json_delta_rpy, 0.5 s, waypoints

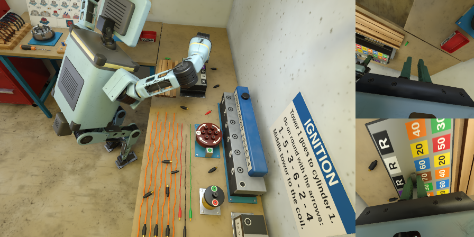R 575 -273 96, 0 0 -100, -76 65 1, 11. L 432 125 263, 39 -18 -90, 42 91 0, 18. Base. Camera -165 -929 912, 40 42 -81, 78 -62 6

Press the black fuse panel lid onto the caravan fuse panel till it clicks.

{"right": {"position": {"x": -0.2, "y": 0.4, "z": -22.9}, "rotation": {"roll": -0.1, "pitch": 0.1, "yaw": 0.0}, "grip": 0.00}, "left": {"position": {"x": -0.1, "y": 0.0, "z": 0.0}}, "base": {"forward": 0.2, "left": -0.1, "turn_left": 0.0}}
